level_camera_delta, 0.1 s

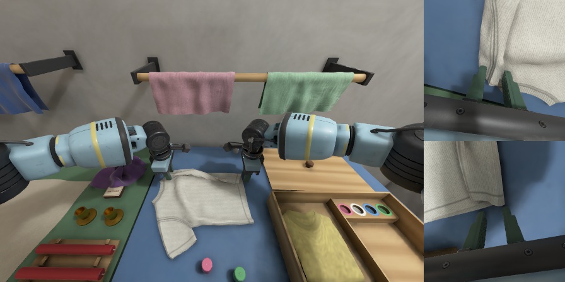R 135 456 360, -1 100 1, 2 -1 100, 26. L -172 457 372, 0 99 11, -1 11 -99, 26. Base. Head 0 38. Camera 482, 0 61 79, 100 0 0

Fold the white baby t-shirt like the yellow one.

R500495500503500500500 L500496503504500500500 B500500500 E500500
